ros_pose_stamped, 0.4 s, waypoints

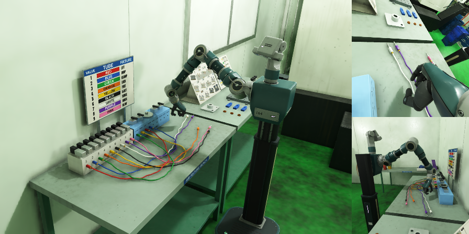R -15 -614 75, 4 -23 -97, -71 67 -19, 11, tips 18 28 107, 18 66 108, 6 43 74, -10 40 66, -22 39 60. Base. Camera 1697 375 979, -79 -46 -42, -52 85 4
pose: {position: {x: -0.0155, y: -0.6138, z: 0.0754}, orientation: {x: 0.387, y: -0.915, z: 0.114, w: 0.026}}
gripper: {position: 0.0115}
thumb: {thumb_x: 0.0175, thumb_y: 0.0282, thumb_z: 0.1067}
index: {index_x: 0.0178, index_y: 0.0661, index_z: 0.1082}
middle: {middle_x: 0.0063, middle_y: 0.0433, middle_z: 0.0743}
ring: {ring_x: -0.0100, ring_y: 0.0402, ring_z: 0.0660}
little: {little_x: -0.0215, little_y: 0.0392, little_z: 0.0599}
base: {forward: 0.0000, left: 0.0000, turn_left: 0.000}

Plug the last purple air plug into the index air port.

pose: {position: {x: -0.1772, y: -0.5943, z: 0.0509}, orientation: {x: 0.147, y: -0.984, z: 0.094, w: 0.028}}
gripper: {position: 0.0129}
thumb: {thumb_x: 0.0176, thumb_y: 0.0282, thumb_z: 0.1067}
index: {index_x: 0.0178, index_y: 0.0662, index_z: 0.1082}
middle: {middle_x: 0.0057, middle_y: 0.0434, middle_z: 0.0741}
ring: {ring_x: -0.0100, ring_y: 0.0404, ring_z: 0.0661}
little: {little_x: -0.0213, little_y: 0.0392, little_z: 0.0600}
